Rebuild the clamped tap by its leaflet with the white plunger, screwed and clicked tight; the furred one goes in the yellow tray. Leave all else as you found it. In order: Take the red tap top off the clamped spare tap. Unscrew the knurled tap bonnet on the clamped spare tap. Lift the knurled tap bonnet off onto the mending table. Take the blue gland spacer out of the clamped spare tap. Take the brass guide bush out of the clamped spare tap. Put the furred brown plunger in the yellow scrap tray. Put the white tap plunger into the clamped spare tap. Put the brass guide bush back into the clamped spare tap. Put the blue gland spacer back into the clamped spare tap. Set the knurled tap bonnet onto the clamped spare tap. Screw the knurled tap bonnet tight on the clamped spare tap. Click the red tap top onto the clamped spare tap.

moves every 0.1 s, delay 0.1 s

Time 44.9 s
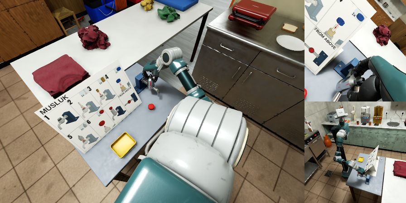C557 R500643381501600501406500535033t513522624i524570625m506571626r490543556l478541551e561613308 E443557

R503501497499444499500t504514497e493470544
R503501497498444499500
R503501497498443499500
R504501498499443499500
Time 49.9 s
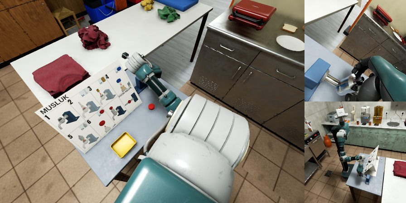C557 R500644381500600500568500573049t515515624i524579625m506579625r490540566l478539559e539624306 E443557

R499500499t500505500i500496500m500495500
Ri500495500
Rt500505500i500495500m500495500
Rt500504500i500495500m500495500
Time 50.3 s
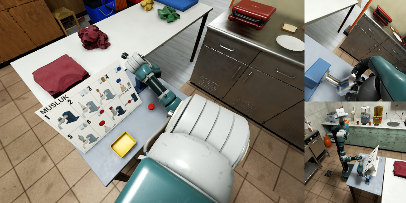C557 R500644381500600500568500573041t515518624i524575625m506575625r490540566l478539559e539624306 E443557

Rt500504500i500495500m500495500
Rt500504500i500495500m500495500
Rt500501500i500499500m500499500
Rt500506499i499497499m500497499r500500499
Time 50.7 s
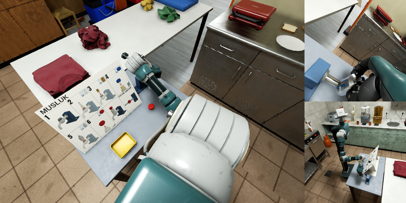C557 R500644381500600500568500573036t515520625i524572626m506571626r490540566l478539559e539623306 E443557

R500499498t501512498i499495499m500495498r500500497l501500497
Rt501515497i499493499m500493498
R500499498500495500500r500500497e508498502
R500499498500482500500t501515497i499491498m500492498r500500497l501501497e522495499
R501499498500469500500t501514497r500500497
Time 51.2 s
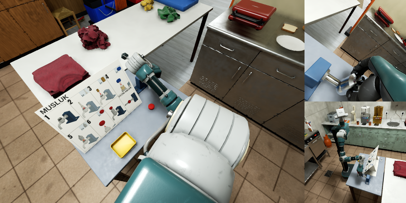C557 R500644381501600500560500580033t515523624i524572626m506570625r490540562l479539556e543623306 E443557

R500499498499458500500r500500497
R499500498499451500500t500514497r500500497l500500498
R499500497500449500500e552475495
R499500496500449501500r500501497l500500498
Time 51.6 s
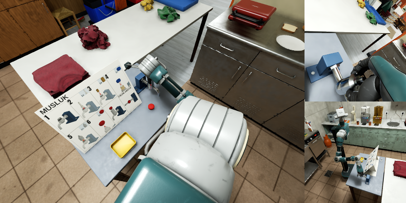C557 R500644381501600500497500600033t516523624i524572625m506570626r491540559l479540553e562615304 E443557

R499500496499449501500
R500500496499449500500
R500501496499449500500m500491497r499501499l500501499e527462517
R500501496499449500500e516466521
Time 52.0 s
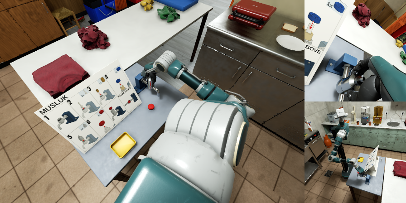C557 R500643381501600501430500572033t514523624i524572625m506571626r490541557l479540552e577600308 E443557

R500501496498450501500e504473524
R501501496498451500500t503513497m500490497r500502499l500501500e493480527
R501501496499450500500
R501501496499449500500
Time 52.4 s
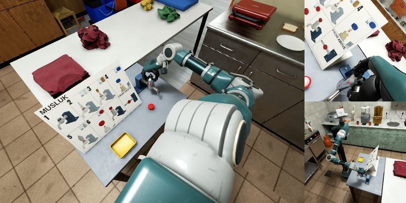C557 R500643381501600501400501507033t513522624i524571625m506571625r490543556l478542551e576590319 E443557

R501500497498449500500t505514497
R502500497498449499500
R503500497499448499500i499494499m500493498
R503500497499448499500
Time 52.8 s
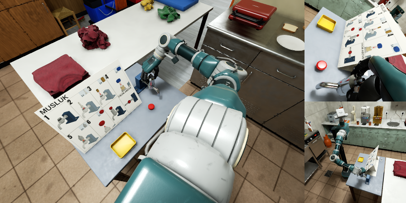C557 R499643381500600501422501437033t515521624i524570625m506569625r490543556l478542551e563585333 E443557

R503500497499449499500
R503500498499451499500
R503500498499457499500e466495515
R503500498499467499500e477489513
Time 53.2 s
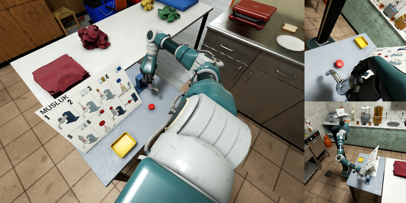C557 R500643381499600501474500404033t516521624i524570625m505569625r490543556l478542551e551585339 E443557

R503500498499482499500
R503500498500494499500t501516497
R503500498
hold
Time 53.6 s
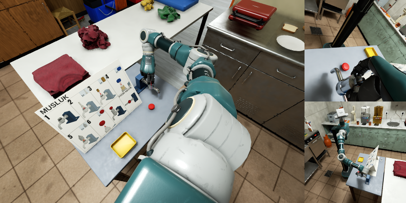C557 R500643381499600500497500400033t515521624i524570625m505569625r490543556l478542551e545582342 E443557

R500499498500500500500
hold
hold
hold
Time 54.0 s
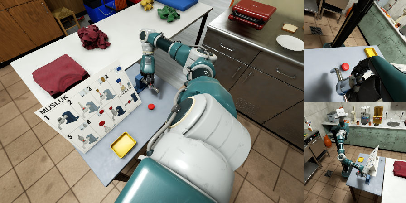C557 R499643381499600500497500400033t515521624i524570625m506569625r490543556l478542551e545582342 E443557

R500499498500500500500
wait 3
R502500498500503499500t501513498i499494499m500495499
R504500498500507499500t500505499i500497499m500498499e504495501
R504500498501513499500t501500500i500501500m500501500e509492501
R503500498501519499500t501499500e512493499
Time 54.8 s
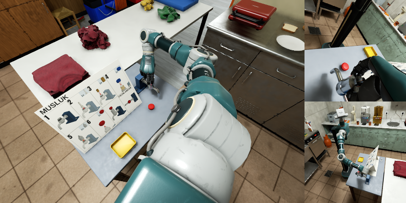C557 R500643381500600500490500401034t513521624i524570625m506570625r490543556l478542551e547580342 E443557

R502500498500528500500t502498500i500502500m500501500
R501500498500536501500t501498500i500503500m500502500
R501499498501538500500t501496500i500505500m500505500
R500499498501536500500t500496500i500506500m500507500r500500503l500500503
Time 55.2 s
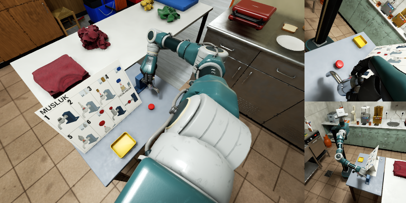C557 R500644381501600500449500414040t515518624i524573625m506573625r490543556l478542551e557576340 E443557

R500499498501534501500m501507500r500498506l500499503e528478492
R500499498500530501500m501503500r500498504l501498506
R500498498500526501500r500498505l500499503
R498498498501523501500m500499500r500499505l500500503e516487493
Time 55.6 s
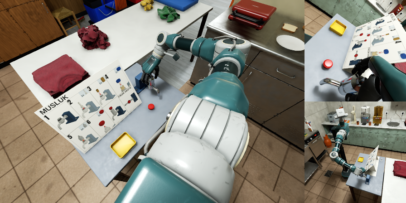C557 R500644381501600500416500446049t515515624i524578625m506580625r490541561l479540556e567565338 E443557

R498499497501522500500l500500502e517507487
R500500496500524500500e521522479
R501500497500534500500e525521474
R501499498501544500500l500499501
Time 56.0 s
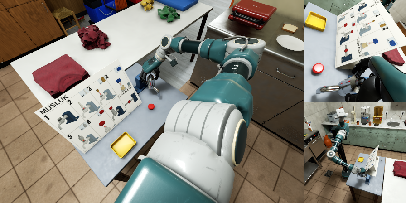C557 R500644380501600500402501479049t515515624i524578625m506579625r490540566l478540558e576570330 E443557

R501498498501545500500
R500498498501540501500e517508480
R499499498501538501500l501500501e511526477
R498499499501539500500e504545472
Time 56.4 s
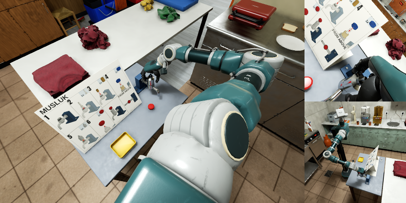C557 R500643381501600500408501540049t515515624i524578625m506579625r490540566l478539559e584575321 E443557

R498499499501540500500e495552473
R498499500501544500500
R499500500501549500500
R500500500501553499500
